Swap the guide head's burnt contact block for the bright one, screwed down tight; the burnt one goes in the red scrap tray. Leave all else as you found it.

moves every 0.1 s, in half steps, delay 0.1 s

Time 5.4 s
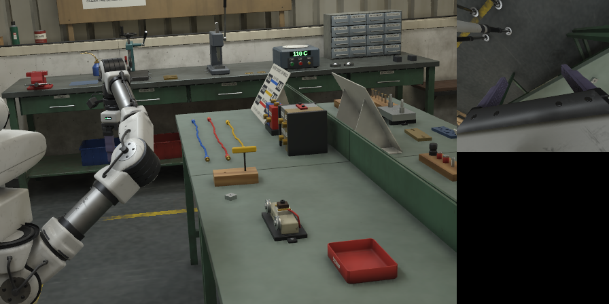C515 R421607665500600501525499597110e444592588

hold
R500496500
R500486500e500486500
R500472500e500470500
R500458500e500458500
R500448500e497454503
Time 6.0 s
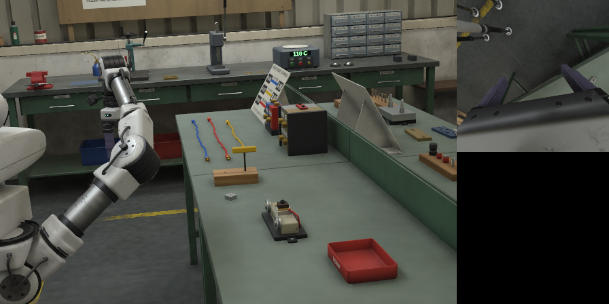C515 R421604665500600501525499597110e444589588

R500444500e495452504
R498450501e497454503
R500456500e500456500
R500458500e502456499
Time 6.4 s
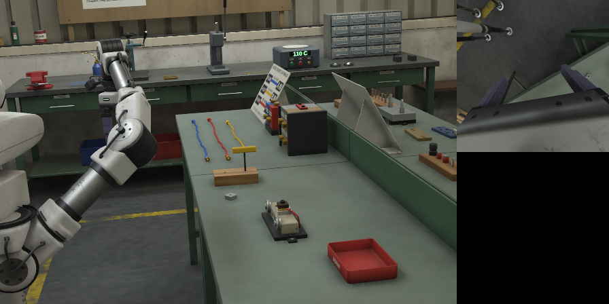C515 R421594665500600501525499597110e444579588

R500458500e502456499
R500456500e500456500
R500456500e500456500
R500456500e500456500
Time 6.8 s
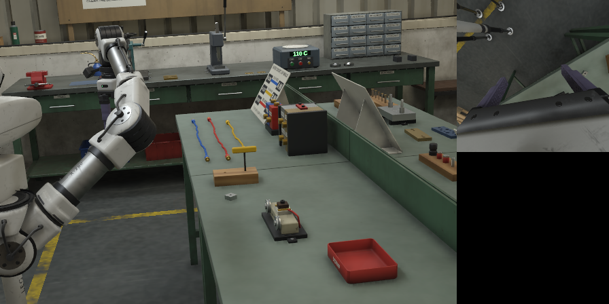C515 R421585665500600501525499597110e444570588

R500456500e500456500
R500458500e502456499
R500462500e503456497
R500472500e507462496
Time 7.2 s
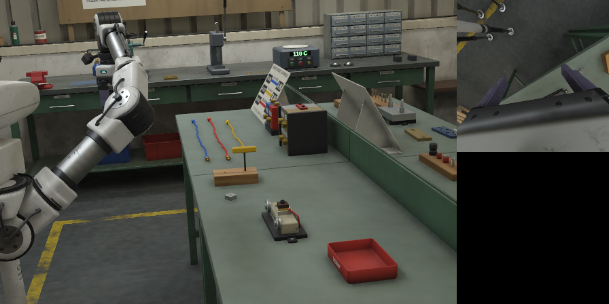C515 R421576665500600501525499597110e444561588

R500484500
hold
hold
hold
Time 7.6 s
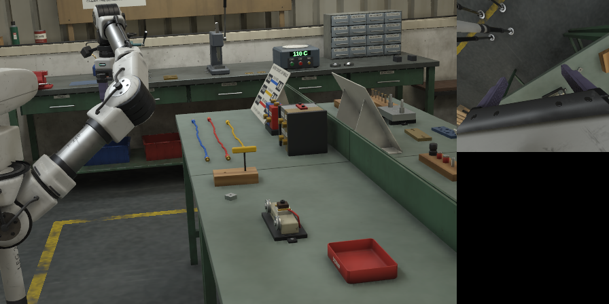C515 R421572665500600501525499597110e445556588

R500498500
hold
B501502502
B503506506
B506513511
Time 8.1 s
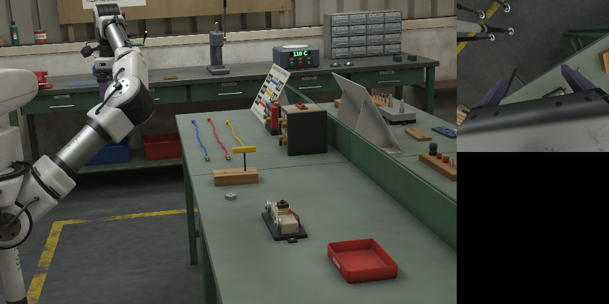C515 R421572665500600501525499597110e445556588

B510520517
B513526523
B515530528
B517535531
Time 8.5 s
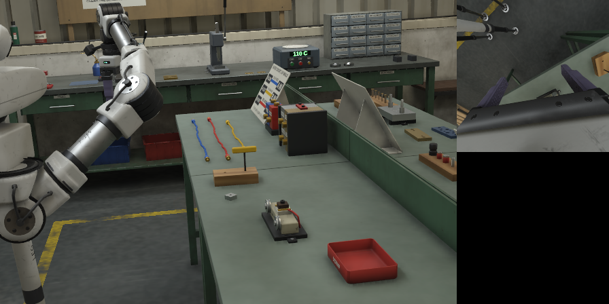C515 R421572675500600501520499598110e449556600

B518539534
B520542537
B520544539
B521545540
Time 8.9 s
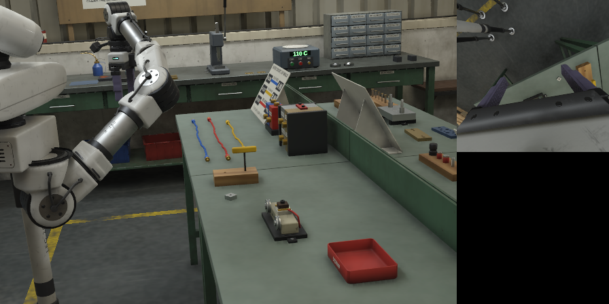C515 R422572697500600501511499599110e456556625

B521545540
B521544540
B520543538
B519540536
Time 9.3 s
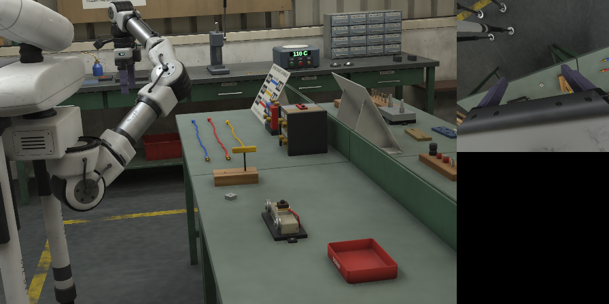C515 R419572724500600501500499600110e461556656

B517537532
B515532529
B513527524
B511521519
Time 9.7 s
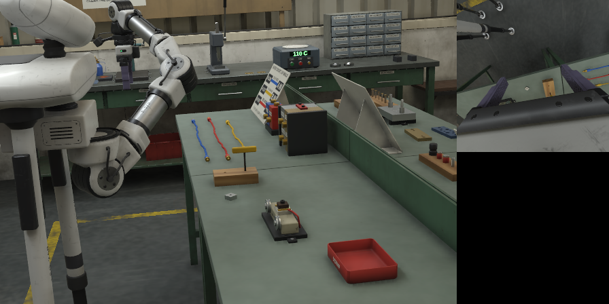C515 R415572746500600501490499600110e463556682

B508515514
B504509508
hold
hold
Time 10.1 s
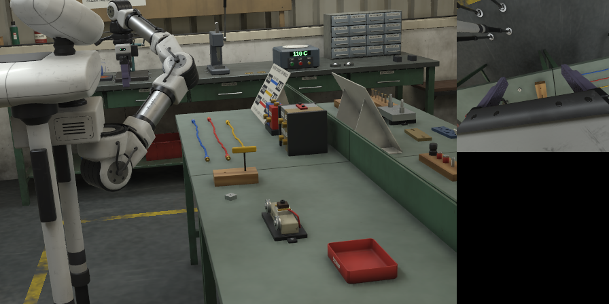C515 R412572756500600501486499599110e463556694

hold
hold
hold
hold
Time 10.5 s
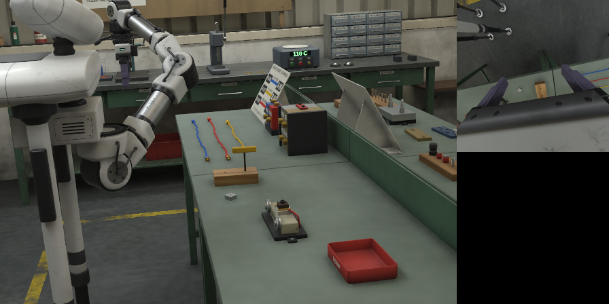C515 R412572755500600501486499599110e463556694

hold
R517508501
R535520504500500500494
R563534507
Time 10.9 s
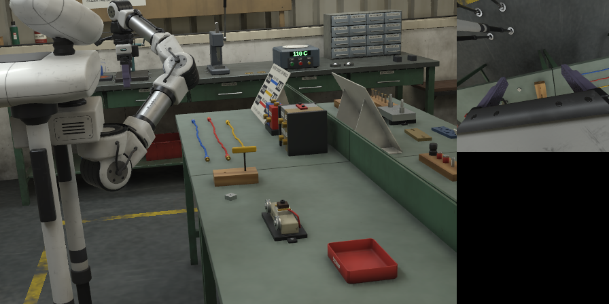C515 R414573756500600501486499599110e464557694

R584546510500502500485
R603556513
R608560513500504500484e558538469
R611562514e554536468
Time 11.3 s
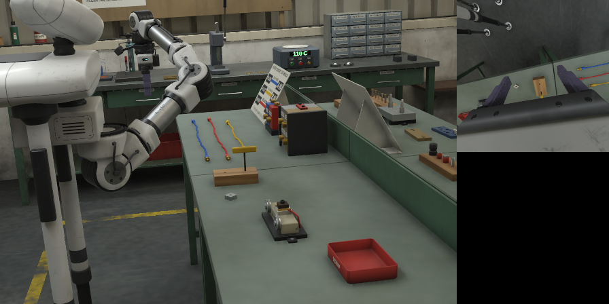C515 R429581758500600501487499599095e474563690

R611560514500504500491e548538470
R612562512e544540471
R611562514500504500490e538540476
R610562512e535540476
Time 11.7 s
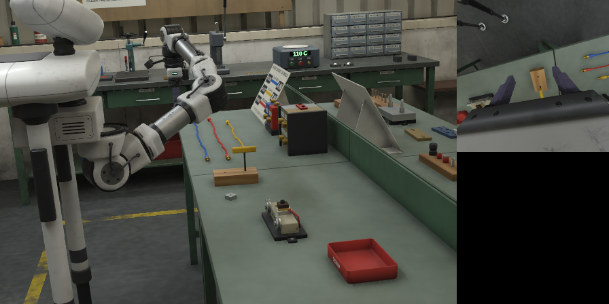C515 R454595761500600501489499599069e484571683

R610564512499502498491e529538481
R611564514499504498500e524536485
R611564514500504500491e521536490
R608564513500504500500e518536493
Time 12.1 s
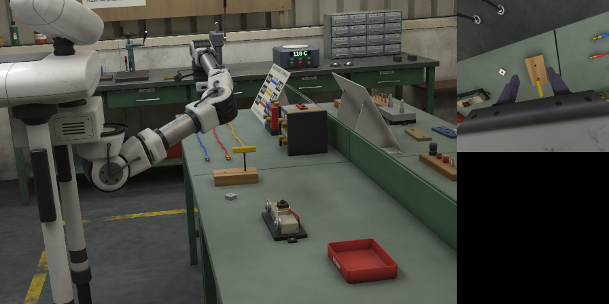C515 R477608763500600500492500600051e490579679

R605566513500502500496e513534497
R597564513
R584558510502502499500
R560544507
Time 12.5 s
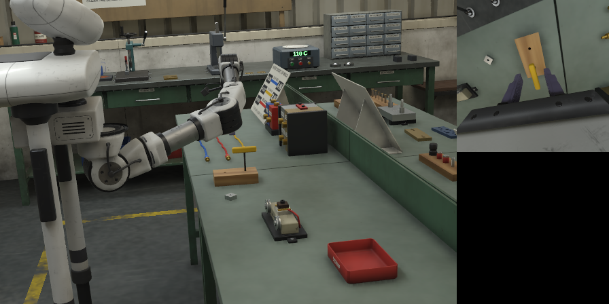C515 R498621766499600500493500600045e493586679

R537530503
R515514503
hold
hold
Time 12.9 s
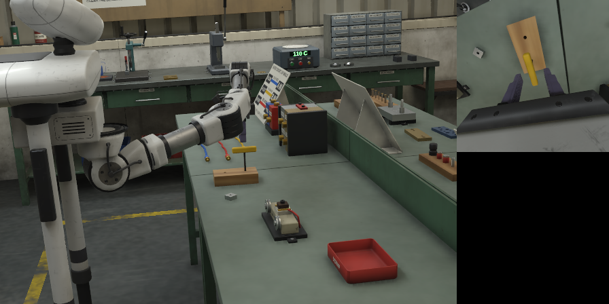C515 R505627767500600500494500600045e494590679

hold
R500500500
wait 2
R503514497500496500490
R506530495500494500500
R506552495
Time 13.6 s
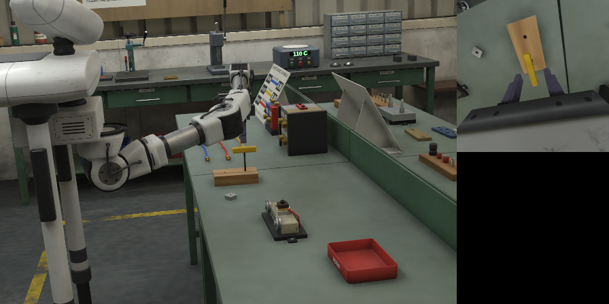C515 R505628766500600500492500600045e494591679

R502566499500498500500e511530491
R499570498e509526492
R499560498
R502540499
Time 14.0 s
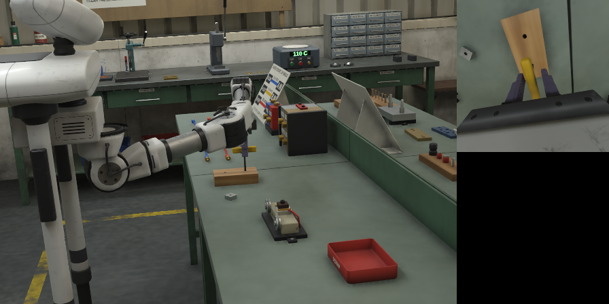C515 R506641766500600500491500600035e496596677

R500524500
hold
hold
hold
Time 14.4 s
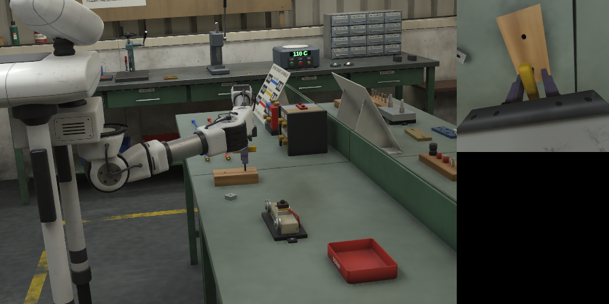C515 R506646766500600500491500600035e497600676

R500500500500500500465
hold
hold
hold
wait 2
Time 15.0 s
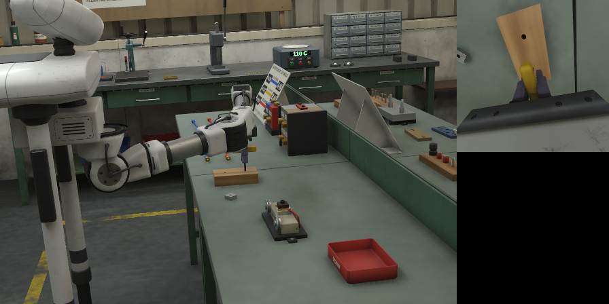C515 R506646766500600500491500600016e497600676

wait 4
R500482500
R500462500
R500444500
R500440497
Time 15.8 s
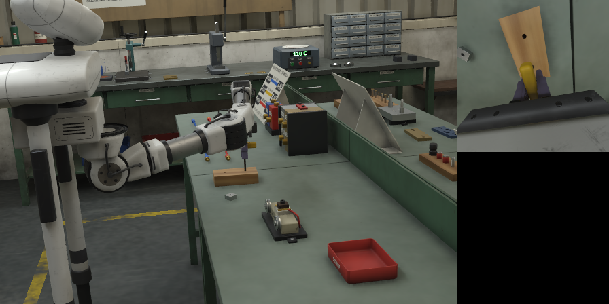C515 R506641766500600500491500600015e497598677

R505446481500502500500
R509456458500506500500e513474463
R518466425500520500500e527480430
R523470400498534501500e530468402
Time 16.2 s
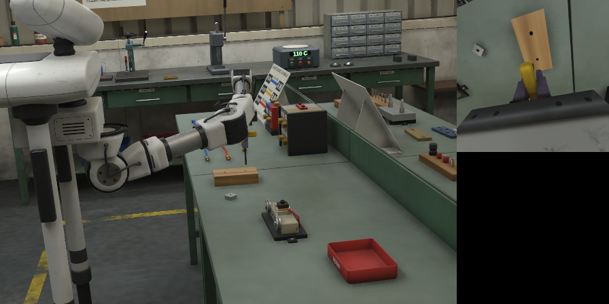C515 R507631760500600501494500600015e497593674

R526474382498546501500e526460379
R525480374498554501500e519466374
R525484372498560501500e512478372
R527486370498562501500
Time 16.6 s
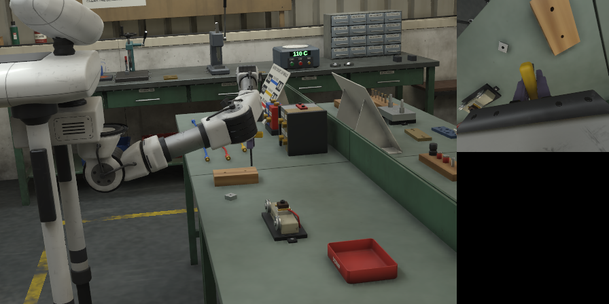C515 R511626740500600500522500598015e502586651

R527486370498560501500
R527490370500560500500e489492378
R527492370500560500500e479490379
R527492370498560501500e472492383
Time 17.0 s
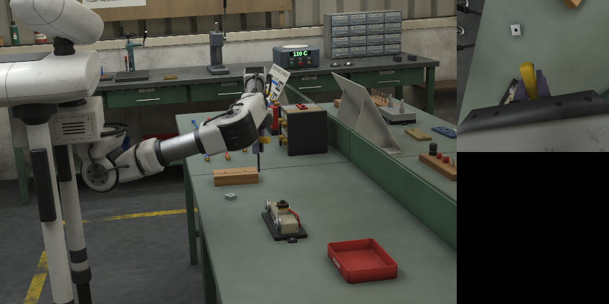C515 R516624713500600500560499580015e502584626

R527492370498560501500e464492389
R525494372498560501500e458492394
R525498372498560501500e452496397
R526500373500556500500e449498405
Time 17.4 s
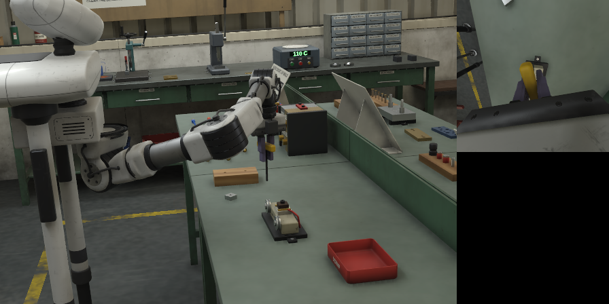C515 R522622684500600500590500543015e495583602

R524502383500546500500
R521504398497532500500
R516508426497518500500
R510512453
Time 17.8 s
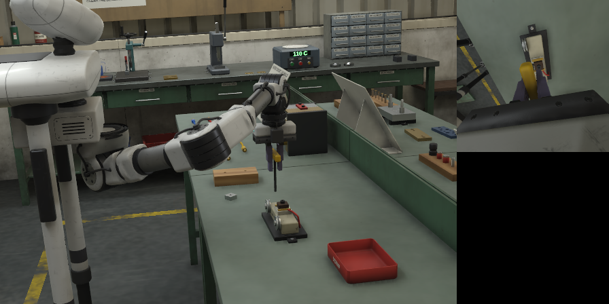C515 R527623663500600500599500517015e485583585

R505508478
hold
hold
hold
hold
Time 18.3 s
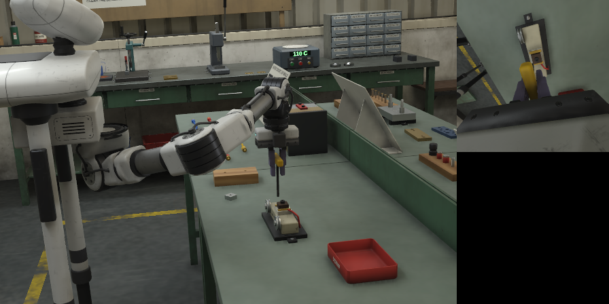C515 R528624657500600499599500514015e482585581

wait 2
R507504505
R515508508
R518512509
R514514507
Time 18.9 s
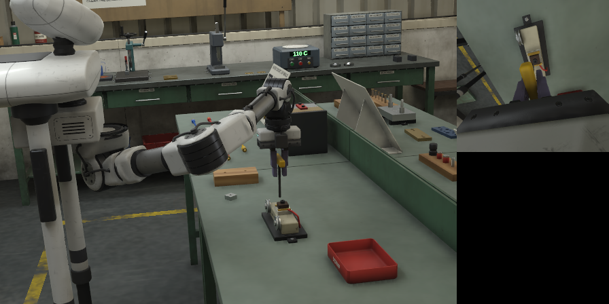C515 R530625658500600500599500514015e483585582

R505514503
R501512502
R500510500
R500508500
